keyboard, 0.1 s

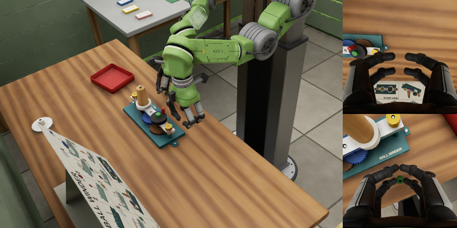R -119 880 1120, -38 92 -7, -20 -1 98, 0, tips 18 -9 144, 18 7 143, -18 15 146, -18 -14 146. L -30 781 835, 0 100 0, 58 0 -81, 18, tips 18 17 131, 18 -17 130, -18 -17 130, -18 17 130. Base. Camera 1780, -7 67 74, 100 10 0

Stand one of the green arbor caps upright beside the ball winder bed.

R> r1 k1 j4 L> x1
